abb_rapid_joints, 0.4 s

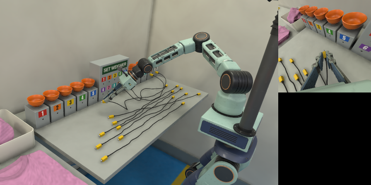R joints 43 73 68 107 -91 20 16, 625 194 913, 44 56 -71, 78 -62 -1, 13. Torso joints 385. Camera -142 1078 1518, 49 -76 -42, -81 -58 11
MoveAbsJ [43.3,72.8,68.1,107.1,-90.6,20.1,15.9], vmax, fine, tool0;
g_MoveTo 12.7;
Set_torso [385.3];

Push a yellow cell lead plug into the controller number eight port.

MoveAbsJ [49.1,74.5,71.2,114.5,-120.4,30.7,53.5], vmax, fine, tool0;
g_MoveTo 0.0;
